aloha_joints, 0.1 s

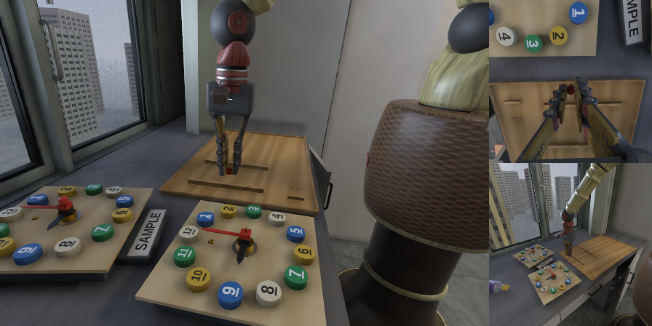R joints -38 29 34 80 -1 37 115, 515 375 112, 0 -1 -100, 97 24 0, 12. Torso joints 263. Base. Camera 300 835 334, 34 -86 -39, -92 -38 5
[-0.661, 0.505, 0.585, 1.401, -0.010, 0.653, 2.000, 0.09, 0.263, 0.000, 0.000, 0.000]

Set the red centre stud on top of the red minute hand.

[-0.753, 0.509, 0.574, 1.386, 0.003, 0.674, 2.081, 0.00, 0.263, 0.000, 0.000, 0.000]
